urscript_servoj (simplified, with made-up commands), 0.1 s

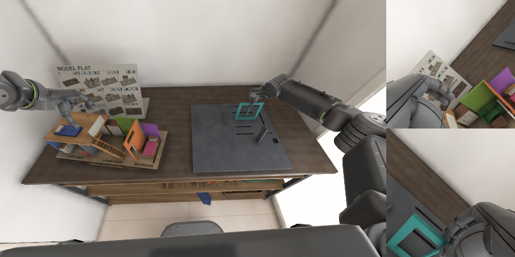R joints 72 48 -82 68 63 -46 29, 665 -339 142, 0 0 -100, 100 -2 0, 1, tips 13 34 104, 20 47 105, 5 47 105, -8 34 48, -18 33 44. L joints 108 86 -95 129 78 -69 36, 442 311 328, 0 0 -100, -99 17 0, 60, tips 13 -3 105, 20 -75 105, 5 -75 105, -8 -33 56, -18 -33 50. Torso joints 761. Base. Camera 129 -4 644, 61 -3 -79, -6 -100 0
right: servoj([1.2552, 0.8433, -1.4368, 1.1906, 1.1079, -0.8037, 0.5115])
right: rq_move(252)
right: set_thumb([0.013, 0.034, 0.104])
right: set_index([0.020, 0.047, 0.105])
right: set_middle([0.005, 0.047, 0.105])
right: set_ring([-0.008, 0.034, 0.048])
right: set_little([-0.018, 0.033, 0.044])
left: servoj([1.8816, 1.5076, -1.6515, 2.2497, 1.3649, -1.1992, 0.6219])
left: rq_move(66)
left: set_thumb([0.013, -0.003, 0.105])
left: set_index([0.020, -0.075, 0.105])
left: set_middle([0.005, -0.075, 0.105])
left: set_ring([-0.008, -0.033, 0.056])
left: set_little([-0.018, -0.033, 0.050])
set_torso([0.761])
set_base([0.000, 0.000, 0.0000])

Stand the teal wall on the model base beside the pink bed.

right: servoj([1.3156, 0.8794, -1.4270, 1.3005, 1.1256, -0.8867, 0.5122])
right: rq_move(255)
right: set_thumb([0.015, 0.052, 0.097])
right: set_index([0.018, 0.039, 0.102])
right: set_middle([0.004, 0.039, 0.101])
right: set_little([-0.018, 0.034, 0.044])
left: servoj([1.8816, 1.5085, -1.6515, 2.2502, 1.3649, -1.1990, 0.6216])
left: rq_move(65)
left: set_middle([0.005, -0.075, 0.106])
left: set_little([-0.018, -0.032, 0.050])
set_base([0.000, 0.000, -0.0004])
